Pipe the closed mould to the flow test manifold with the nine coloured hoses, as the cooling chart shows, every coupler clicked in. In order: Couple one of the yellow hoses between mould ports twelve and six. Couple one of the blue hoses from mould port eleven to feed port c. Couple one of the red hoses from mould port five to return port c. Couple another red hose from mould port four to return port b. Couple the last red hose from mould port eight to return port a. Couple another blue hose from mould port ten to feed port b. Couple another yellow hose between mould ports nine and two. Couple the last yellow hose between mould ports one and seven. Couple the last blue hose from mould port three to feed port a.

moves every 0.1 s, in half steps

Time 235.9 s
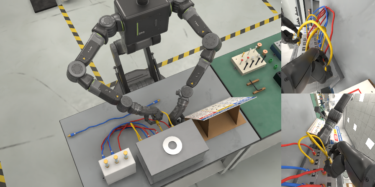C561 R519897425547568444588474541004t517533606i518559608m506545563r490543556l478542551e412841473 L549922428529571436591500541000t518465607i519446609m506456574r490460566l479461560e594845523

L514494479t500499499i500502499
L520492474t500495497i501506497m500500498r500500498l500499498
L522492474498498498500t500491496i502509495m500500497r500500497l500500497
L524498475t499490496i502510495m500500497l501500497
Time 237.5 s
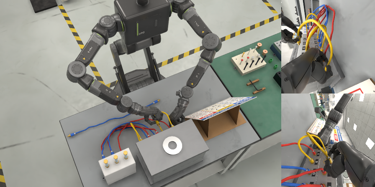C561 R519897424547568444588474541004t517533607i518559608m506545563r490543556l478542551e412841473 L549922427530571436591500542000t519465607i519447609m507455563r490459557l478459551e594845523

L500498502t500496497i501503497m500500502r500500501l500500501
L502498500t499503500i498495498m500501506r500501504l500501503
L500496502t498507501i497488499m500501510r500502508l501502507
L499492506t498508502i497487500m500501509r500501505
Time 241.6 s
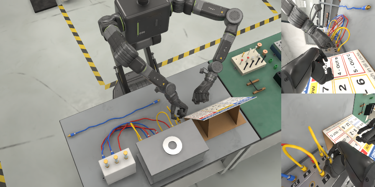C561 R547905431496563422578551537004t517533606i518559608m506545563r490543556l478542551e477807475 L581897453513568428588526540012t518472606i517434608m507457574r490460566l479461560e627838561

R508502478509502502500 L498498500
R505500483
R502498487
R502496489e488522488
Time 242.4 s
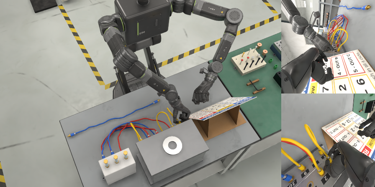C561 R549906426494566425578550538004t517533606i518559608m506545563r490543556l478542551e476813473 L581897453513568428588526540012t518472606i517434608m507457574r490460566l479461560e627838561

Rt501507497i502490495
Rt501505498i502492496
R498496500t501508497i502490495
R502494498t501509496i502490494e495514493
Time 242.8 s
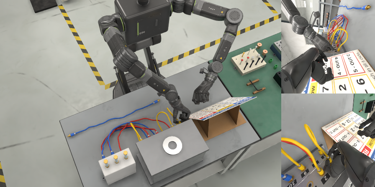C561 R549906426494566425578550538004t518533606i519559608m506545563r490543556l478542551e476813473 L581897453513568428588526540012t518472606i517434608m507457574r490460566l479461560e627838561

R505492493e490518492
R506492489t501511495i501488493e490524490
R506492487t501513493i502486491
Rt501515492i502484490
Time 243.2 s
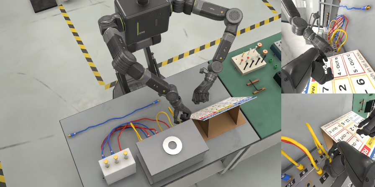C561 R550905425494566425578550538004t518533606i518559608m506545563r490543556l478542551e475817471 L581897453513568428588526540012t518472606i517434608m507457574r490460566l479461560e627838561

Rt501517491i504482488
Rt501519490i505481487
Rt501520489i505480486
hold
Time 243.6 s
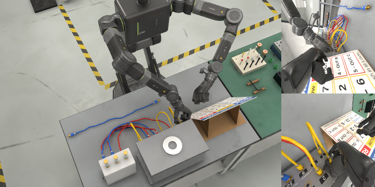C561 R551905425494566425578550538003t519533606i518558608m506545563r490543556l478542551e475817471 L581897453513568428588526540012t518472606i517434608m507457574r490460566l479461560e627838561

R500496490
R500498488e493518493
R502496487e493518493
Re495518493
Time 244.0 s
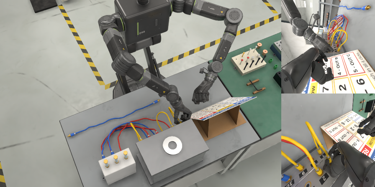C561 R551906425494566425578550538003t520533606i518558608m506545563r490543556l478542551e474819470 L581897454513568428588526540012t518472606i517434608m507457574r490460566l479461560e627838561

R502492487
hold
hold
hold
R500496488
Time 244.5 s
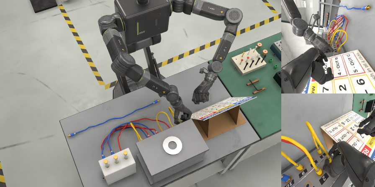C561 R551905425494566425577550538003t520534606i518558608m506545563r490543556l478542551e473820470 L581897454513568428588526540012t518472606i517434608m507457574r490460566l479461560e627838561

R500498488e493514495
Re493518493
R501496486t499520489
hold
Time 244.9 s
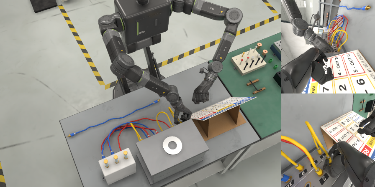C561 R551906425494566425578550538003t520534606i518558607m506545563r490543556l478542551e472822469 L581897454513568428588526540012t518472606i517434608m507457574r490460566l479461560e627838561

hold
R502494487
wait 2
R500494490500500500500t498510495i502489494e493514495
R499496492t500499500i500499500e487516494
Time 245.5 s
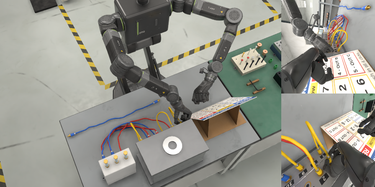C561 R551906425494567426577550539003t520534605i518558607m506545563r490543556l478542551e472823469 L581897454513568428588526540012t518472606i517434608m507457574r490460566l479461560e627838561

R499496492i500501500
R499496494t500498500i500501500
R496498503t500498501i500502500
R494498509t500497501i500502500e493504497
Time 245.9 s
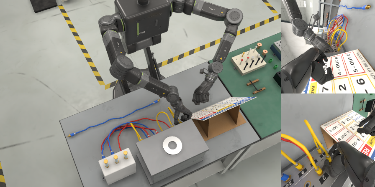C561 R551905424494566425577550538007t520531606i518561608m506545563r490543556l478542551e471824468 L582898453513568428588526540012t518472606i517434608m507457574r490460566l479461560e627838561

R492496512498500498500t500498500e491506496
R492498512496500499500
R489496516491498498500e483498497
R486496523489498494500t499501500i500501500m500499504r500498504l501498502e474506493
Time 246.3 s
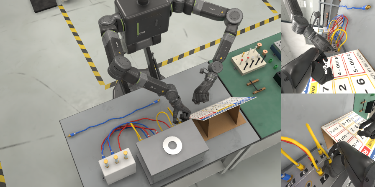C561 R550905427496563423578551537009t520529606i518562608m506545563r490543556l478542551e468824468 L582897453513568428588526540012t518472606i517434608m507457574r490460566l479461560e627838561

R487496519491498496500t498501500m500499506l500499502
Ri500502500m500500507r500498507l501498506
Rt498500500m500500506l500500504
Rm500500505l500499503
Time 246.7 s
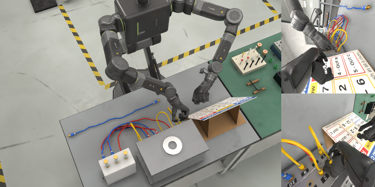C561 R549905428497561421578551536009t518530606i518564608m506544571r490541563l479540556e465824467 L581897453513568428588526540012t518472606i517434608m507457574r490460566l479461560e627838561

Rm500499504r500500502l500500502
R498498502r500500502
Rl500500502
Rr500500502
R498498502
hold
Rl501499501
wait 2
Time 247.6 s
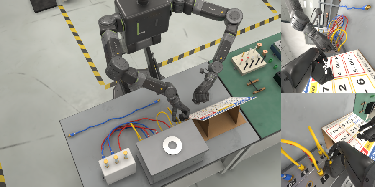C561 R549905428497561421578551536008t518530606i518564608m506543574r490541566l479539560e465824467 L581897453513568428588526540012t518472606i517434608m507457574r490460566l479461560e627838561

R496498503500500498500t500505500i500495500
hold
Ri500495500
R500496498i501495500
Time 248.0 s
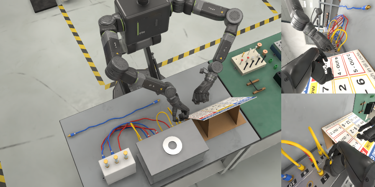C561 R549905429497561421579550536001t518535606i518559608m506543574r490541566l479539560e465824467 L581897453513568428588526540012t518472606i517434608m507457574r490460566l479461560e627838561

R501496496i501495500
R503496493t500501500i501495500
R504496491t499502501i500495500
R505494485t499503501i500495500
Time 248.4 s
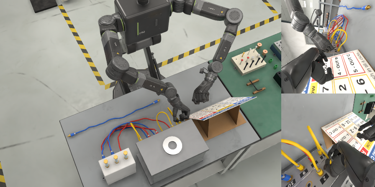C561 R550905428497561421579550536000t518535606i519554608m506543574r490541566l479539560e466825467 L581897454513568428588526540012t518472606i517434608m507457574r490460566l479461560e627838561

R508492476t499504500
R509492470t499501499i500498499
R506494466t500505498i501494497m500500498r500500498l500501498
R501500471t500509496i502491495m500500497r500500497l501500497
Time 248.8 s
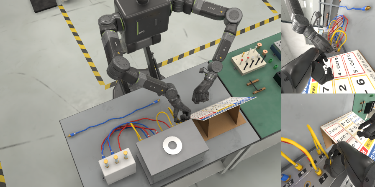C561 R551905427498562421578550537000t519536605i519553607m506543573r490541565l479539559e467826467 L581897454513568428588526540012t518472606i517434608m507457574r490460566l479461560e626838561

R501498473t500510496i502491495m500500497
R502496477m500500497r500500497l501500497
R500496488m500500497r500500497
R495494497m500500497l500500497
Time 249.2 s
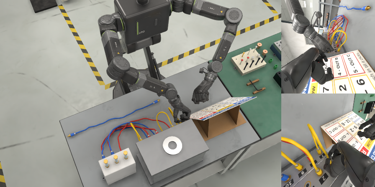C561 R551905426498561421578550537000t519537604i519552606m507543569r491540561l480539555e467826467 L581897454513568428588526540012t518472606i517434608m507457574r490460566l479461560e626838561

R493494505m500500497r499500497l500500498
R492496510m500500497l500500498
R492496510m500500497r500500497l500501498
Rt500506498i501493497m500500497r500501497
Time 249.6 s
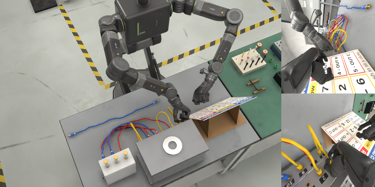C561 R550905427497561421579550536000t518537606i519553608m507543565r490540558l479540553e466825467 L582898453513568428588526540012t518472606i517434608m507457574r490460566l479461560e627838561

Rt500505498i501494497m500501498l500501498
Rt500507497i501492496m500501498l500501499
Rt500508496i502491495m500501499r500501499
Rt500507496i501493495m500501500r500501500
R496498501t500501499i500501498m500500502r500499502l501499502
